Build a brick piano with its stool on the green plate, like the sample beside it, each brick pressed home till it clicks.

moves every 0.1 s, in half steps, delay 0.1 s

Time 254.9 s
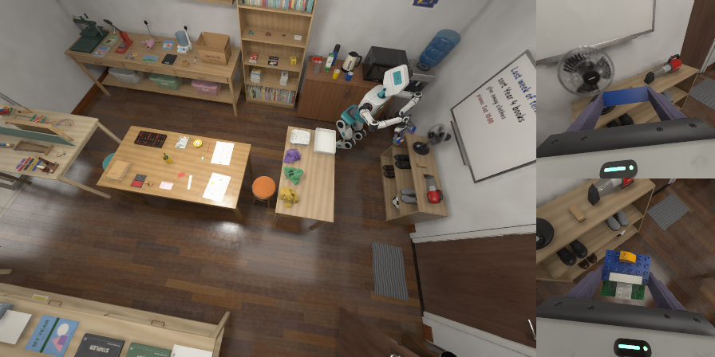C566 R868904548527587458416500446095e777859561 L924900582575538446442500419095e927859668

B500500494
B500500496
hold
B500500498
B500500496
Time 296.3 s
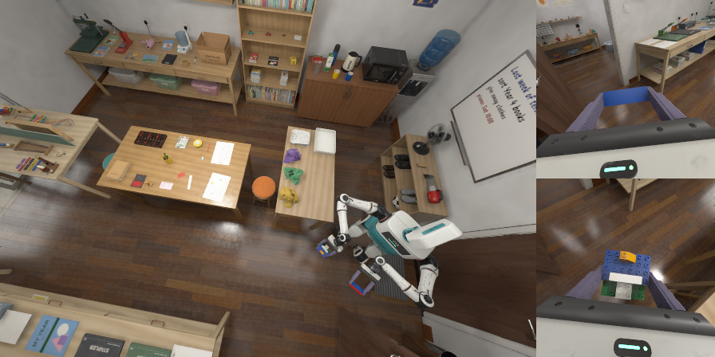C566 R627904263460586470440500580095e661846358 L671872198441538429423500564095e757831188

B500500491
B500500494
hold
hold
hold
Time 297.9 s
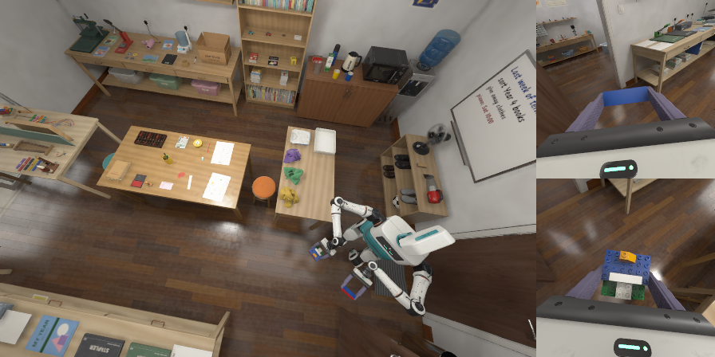C566 R608904254459586471442500581095e644846348 L651872188439538431425500566095e736831176

B552500499
B557500499
B561500500
B564500500
B566500499
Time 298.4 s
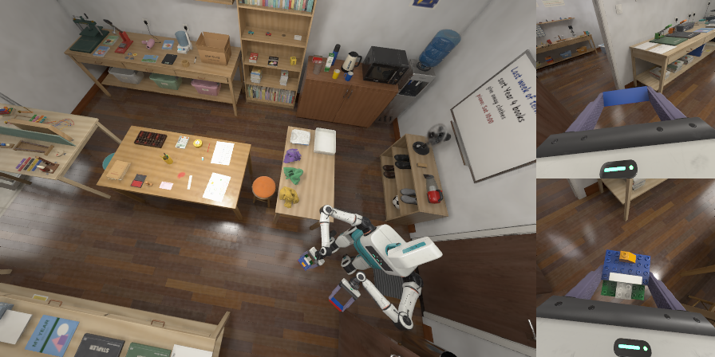C566 R582904235459586471442500581095e618846330 L624872169439538431425500566095e710831157

B568500499
B570500499
B572500499
B573500499
B573500500
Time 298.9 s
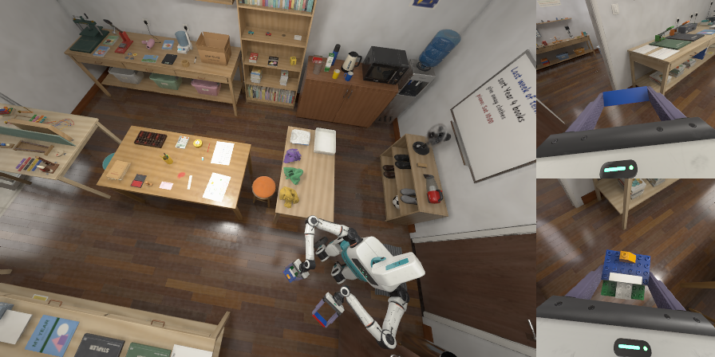C566 R550904213459586471442500581095e587846308 L592872147438538431425500567095e678831135

B572500500
B571500499
B570500499
B568500499
B565500500
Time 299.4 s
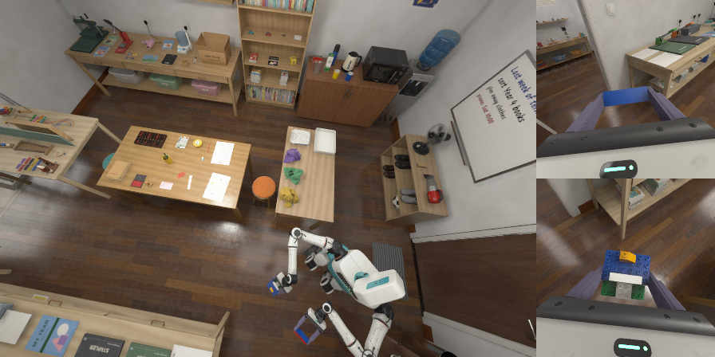C566 R518904191459587471442500582095e555846285 L560872125438538431425500567095e646831112

B562500500
B559500499
B555500499
B551500500
B547500500
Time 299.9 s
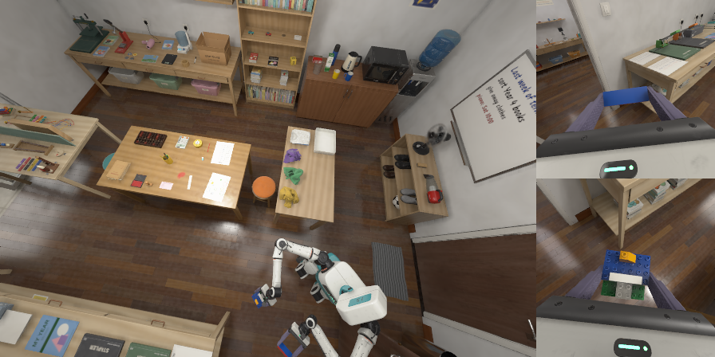C566 R492904173459587471442500582095e529846267 L534872107438538431426500567095e619831094

B542500499
B536500499
B530500500
B525500500
B519500500
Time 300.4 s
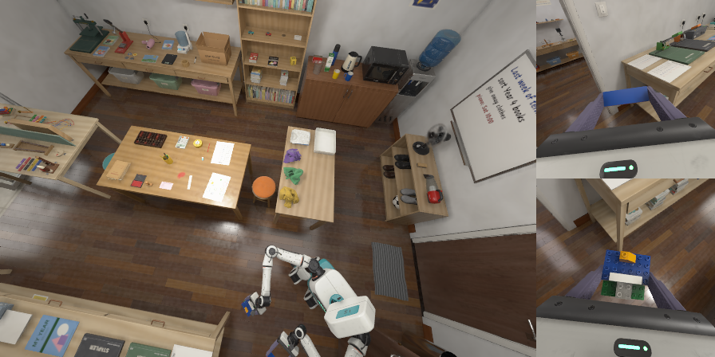C566 R476904162459587471442500582095e514846256 L518872096438538431426500567095e604831083

B513500500
B507500500
hold
hold
hold
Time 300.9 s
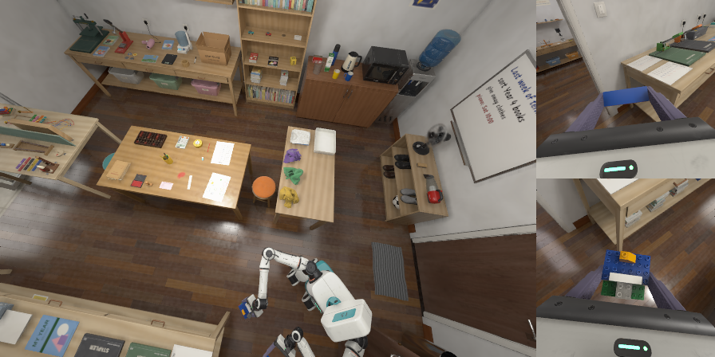C566 R473904160459586471442500582095e511846254 L515872094438538431426500567095e601831081

hold
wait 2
B500500498
B500500494
B500500491
B500500490
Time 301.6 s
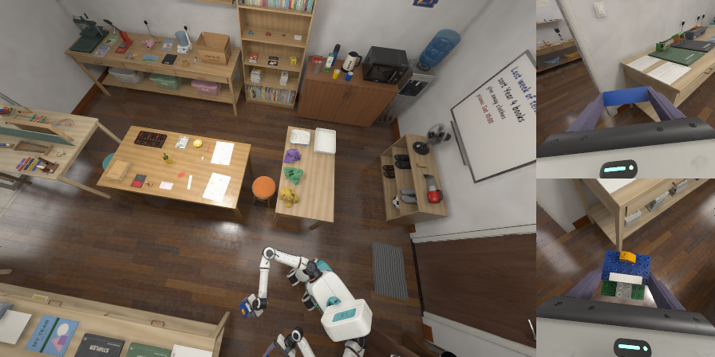C566 R473904162458586472443500582095e512846256 L514872095437538432427500568095e599831082

B500500488
B500500486
B500500485
B500500484
B500500483
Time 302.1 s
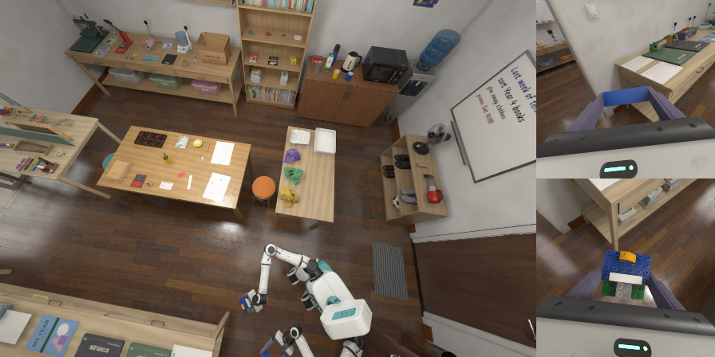C566 R472904170457586474448500585095e515846262 L510872101434538435430500571095e593831083

B500500484
B500500485
B500500485
B500500487
B500500489
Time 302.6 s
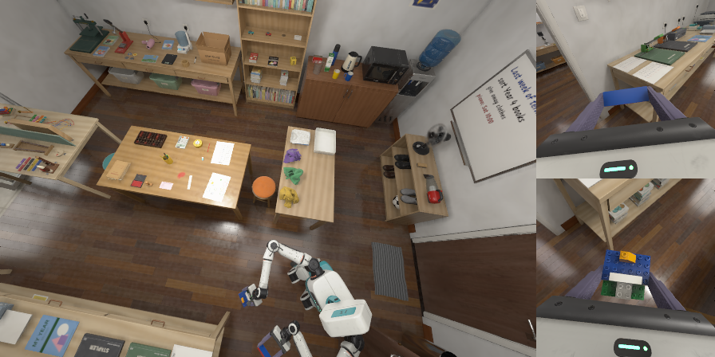C566 R471904180456586477453500588095e520846269 L504872108430538439434500576095e587831086

B500500491
B500500493
B500500496
hold
B500500498
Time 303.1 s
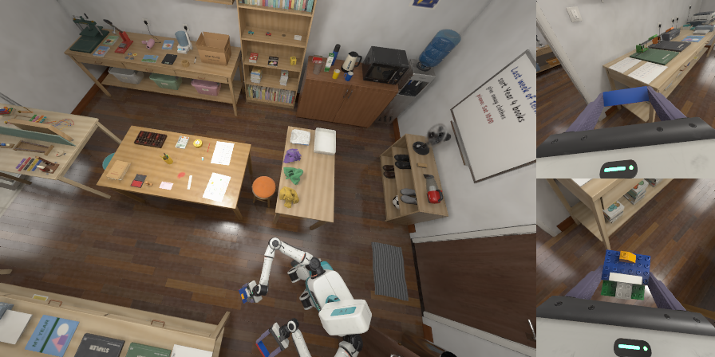C566 R471904184455586478455500589095e522846271 L502872112429538441436500577095e585831087

B500500496
B500500493
B500500490
B500500488
B500500487
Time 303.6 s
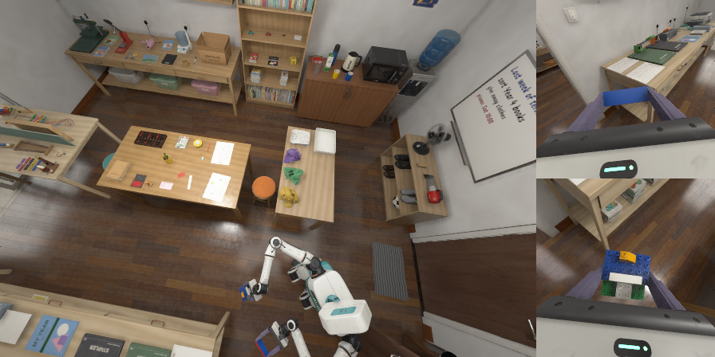C566 R470904188454586479457500590095e524846274 L500872115427538443438500579095e582831088

B500500485
B500500484
B500500484
B500500484
B500500484
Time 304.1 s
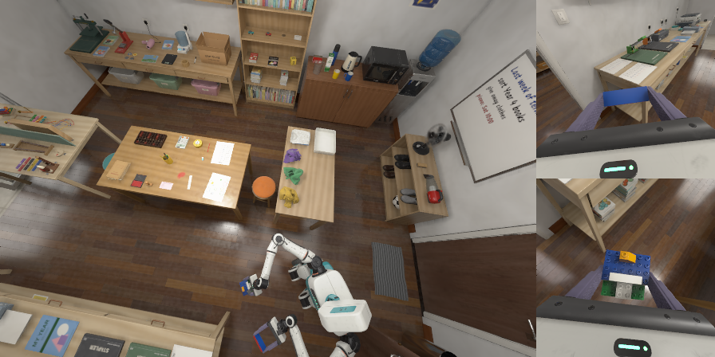C566 R471904197453586482463500593095e529846281 L496872123424538447443500582095e576831091

B500500485
B500500486
B500500488
B500500490
B500500493
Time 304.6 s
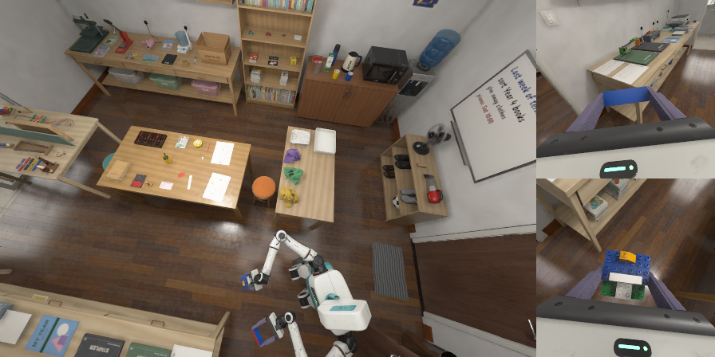C566 R471904206452586484468500595095e534846285 L493872130421538451447500585095e571831094

B500500496
B500500498
B500500498
B500500496
B500500494
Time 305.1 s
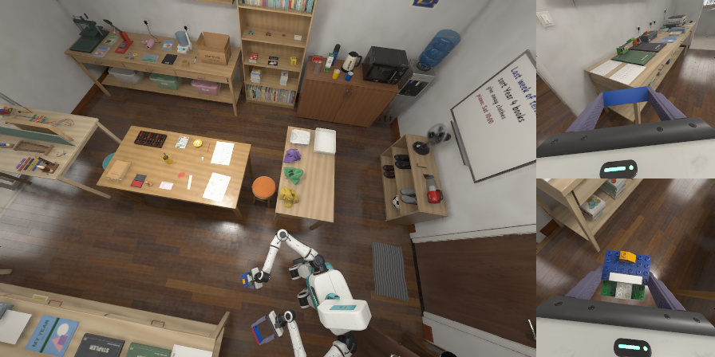C566 R472904208452586485469500595095e535846287 L492872132421538453449500586095e570831094

B500500491
B500500489
B500500487
B500500486
B500500484
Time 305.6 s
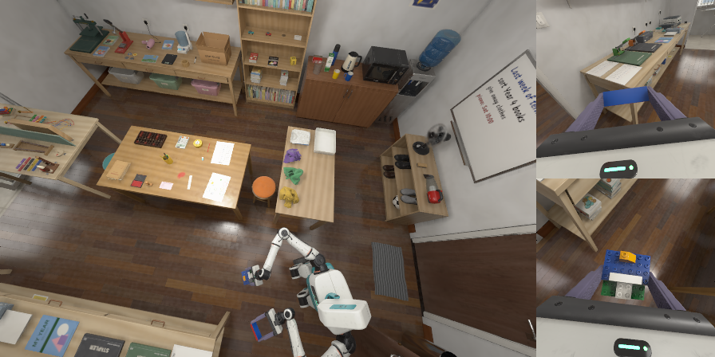C566 R472904214452586487473500596095e540846291 L490872137419538456452500588095e566831097

B500500484
B500500484
B500500484
B500500484
B500500486
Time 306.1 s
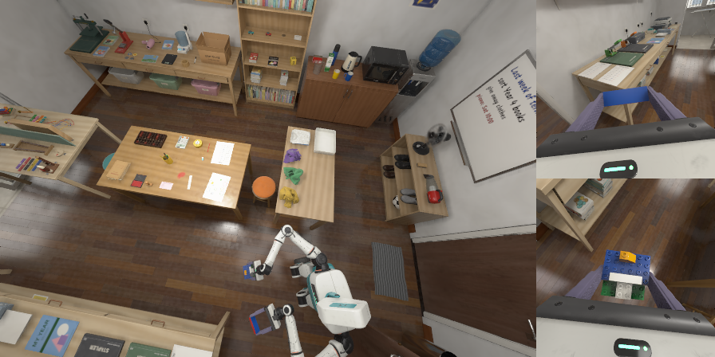C566 R474904224451586490479500598095e546846296 L487872146416538461458500591095e560831101

B500500488
B500500490
B500500492
B500500494
hold
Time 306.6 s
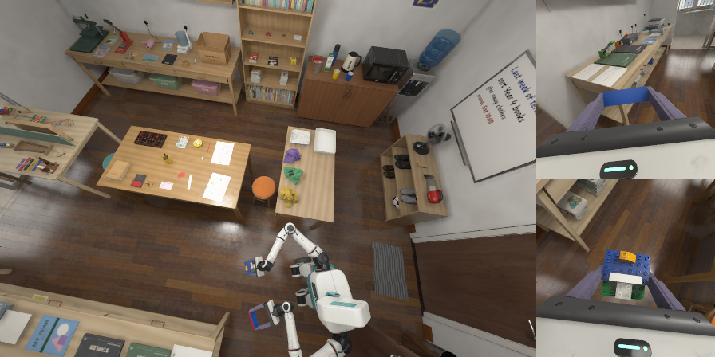C566 R476904230450586492483500599095e550846299 L485872152415538464461500592095e557831104

B500500499
B500500497
B500500494
B500500492
B500500490
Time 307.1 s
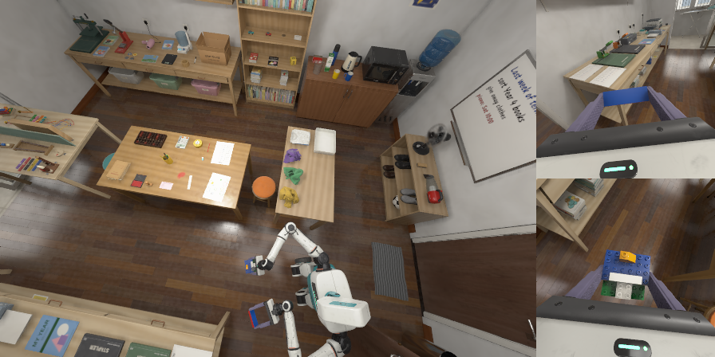C566 R476904232450586492484500599095e551846300 L485872153414538465463500593095e556831105

B500500488
B500500486
B500500485
B500500484
B500500483
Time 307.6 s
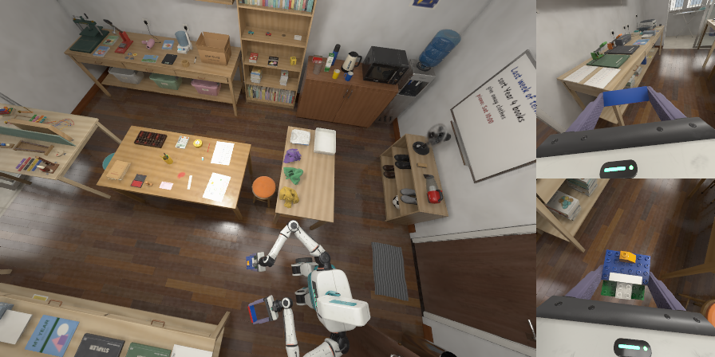C566 R479904240450586495489500599095e558846304 L483872161412538470468500595095e551831109

B500500483
B500500484
B500500485
B500500487
B500500489
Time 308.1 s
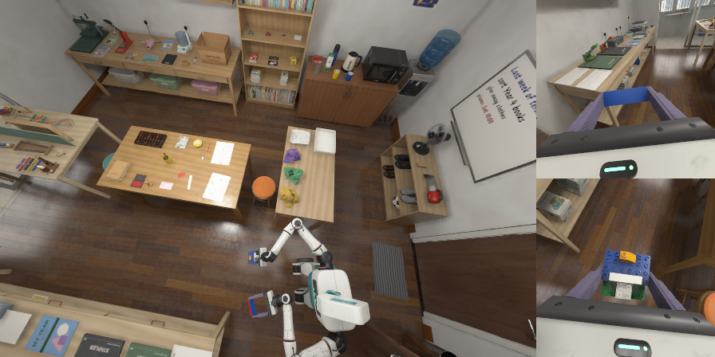C566 R482904249450586498496500600095e565846308 L482872170411538475473500596095e546831114

B500500490
B500500492
B500500495
hold
B500500499
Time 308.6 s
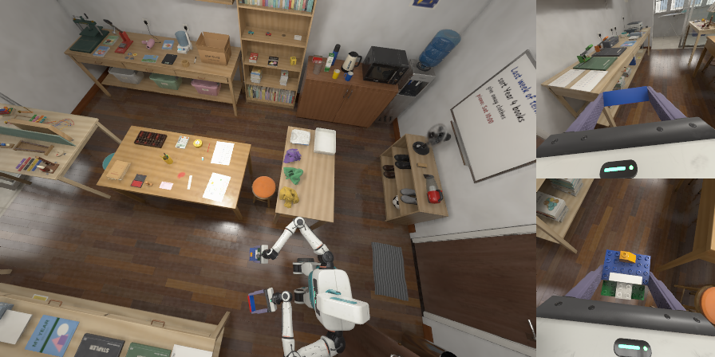C566 R484904253450586500498500600095e568846310 L481872175410538478476500597095e545831116

B500500497
B500500494
B500500491
B500500489
B500500487
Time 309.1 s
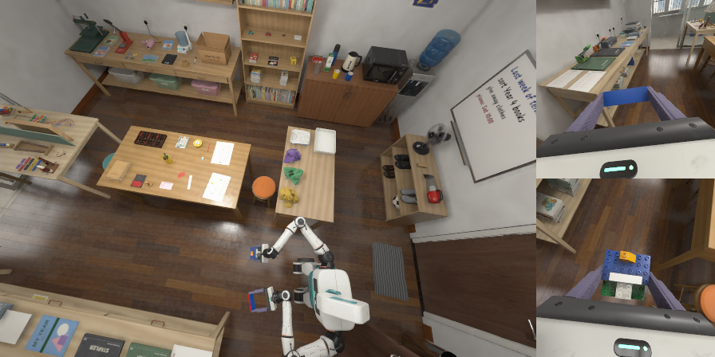C566 R485904256450586501501500600095e571846311 L481872178410538480478500598095e543831118

B500500486
B500500485
B500500484
B500500483
B500500483
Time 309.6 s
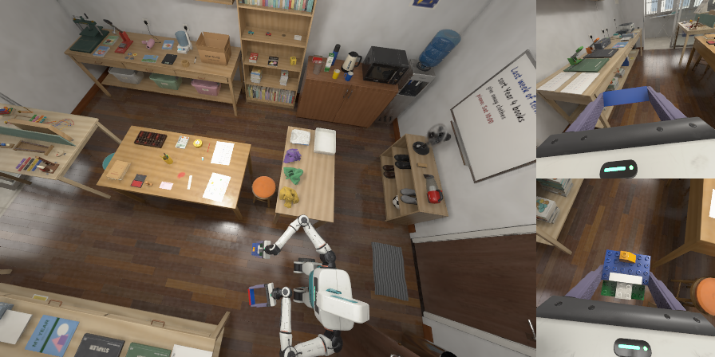C566 R489904264450586503506500600095e577846314 L480872185409538484483500599095e540831122

B500500484
B500500486
B500500487
B500500489
B500500491
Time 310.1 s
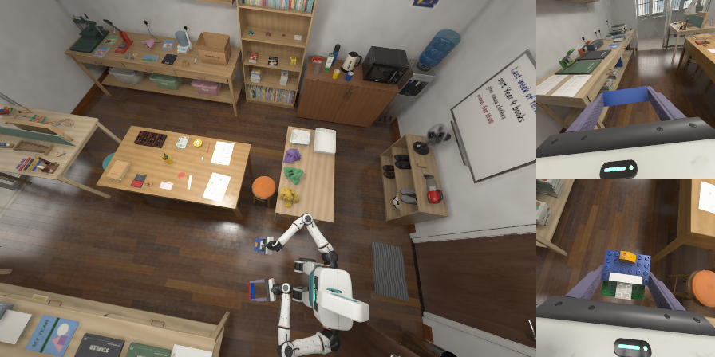C566 R494904272450586506512500599095e585846317 L481872195408538490490500599095e535831128

B500500493
B500500496
B500500498
B500500496
B500500492
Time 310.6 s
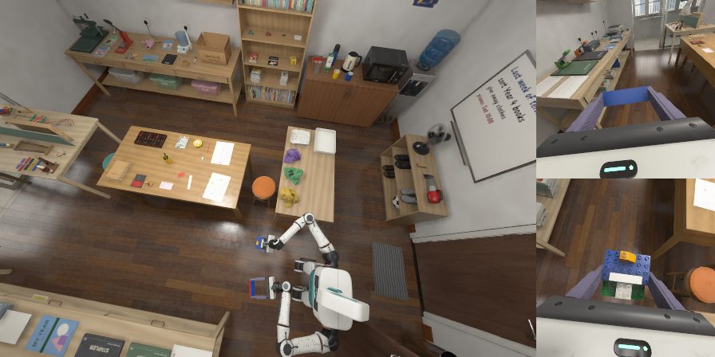C566 R495904275450586507514500599095e587846318 L481872197408538492491500600095e534831130

B500500489
B500500490
B500500494
hold
hold
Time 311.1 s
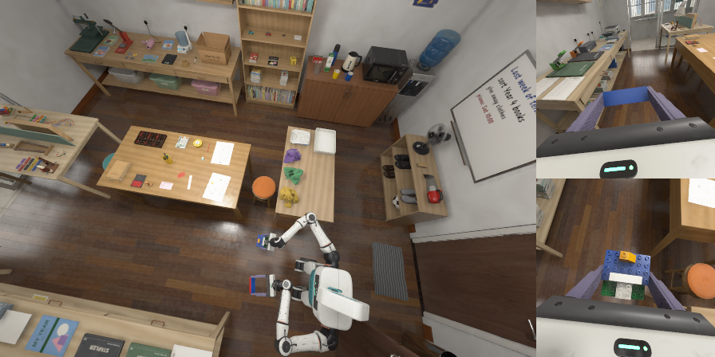C566 R498904279451586509517500599095e591846319 L481872202408538495494500600095e533831133

hold
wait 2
B502500500
B505500500
B509500500
B512500500
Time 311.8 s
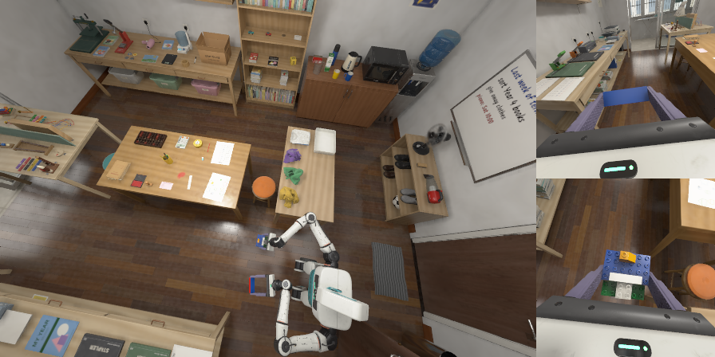C566 R496904279450586509517500599095e589846319 L479872202408538495494500600095e531831133

B515500500
B518500500
B522500500
B525500500
B528500500
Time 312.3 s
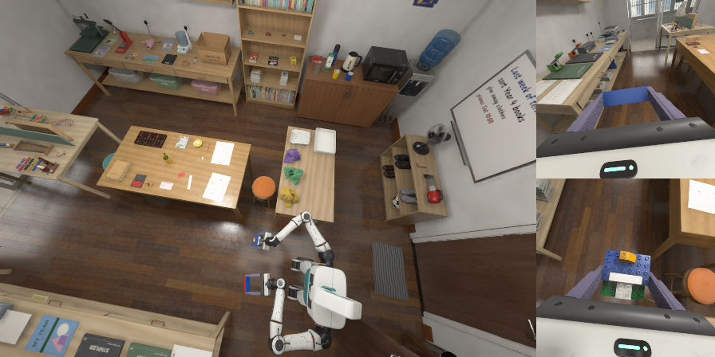C566 R485904281450586509517500599095e578846321 L468872204408538495494500600095e520831135

B531500500
B534500500
B537500500
B540500500
B543500500
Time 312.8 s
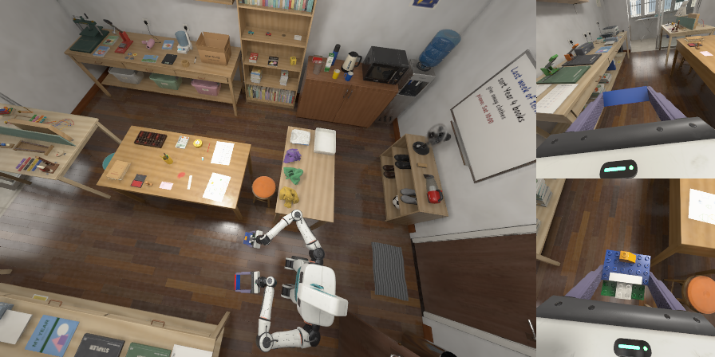C566 R466904284451586509517500599095e559846325 L449872207408538495494500600095e501831138

B545500500
B548500500
B551500500
B553500500
B555500500
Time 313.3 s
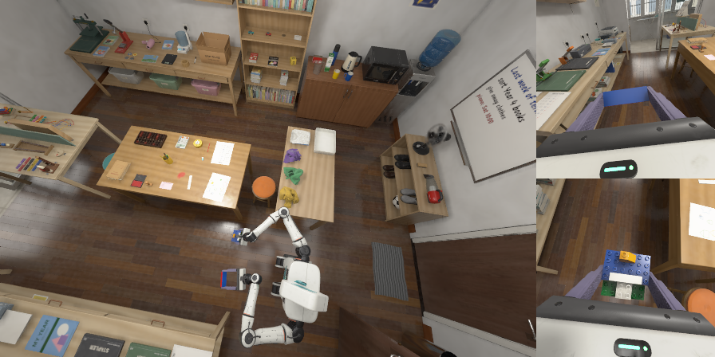C566 R440904289451586509517500599095e533846329 L423872212408538495494500600095e474831143

B557500500
B560500500
B562500499
B564500499
B565500500
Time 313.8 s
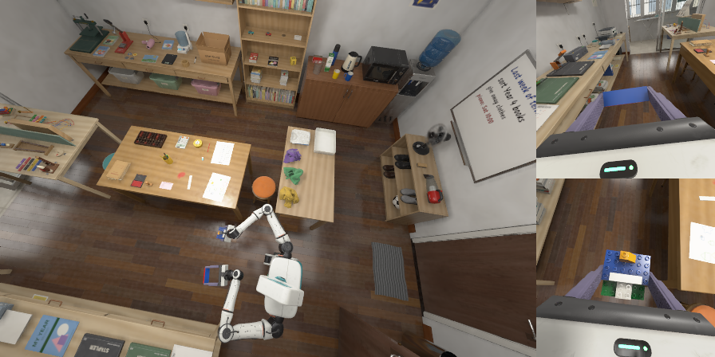C566 R407904295451586509517500599095e500846335 L390872218408538495495500600095e441831149

B567500500
B568500500
B570500500
B571500500
B572500500
